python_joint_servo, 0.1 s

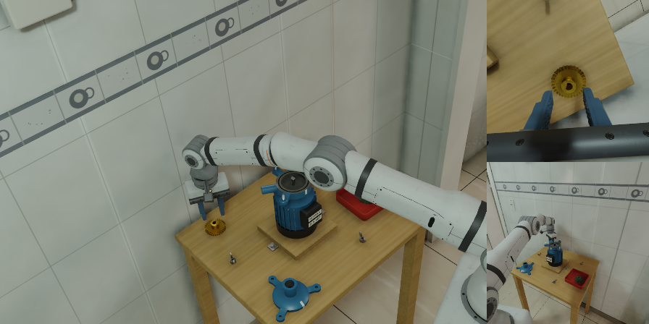R joints -1 71 39 0 70 45, 812 13 63, 0 0 -100, 69 72 0, 40. Torso joints 475. Base. Camera 43 847 1210, 46 -60 -65, -85 -52 -11
arm.servo_j([-0.018, 1.246, 0.672, -0.005, 1.222, 0.784])
arm.gripper.move(0.040)
torso.move(0.475)
base.move(0.000, 0.000, 0.000)

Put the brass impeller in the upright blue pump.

arm.servo_j([-0.020, 1.292, 0.656, -0.005, 1.193, 0.777])
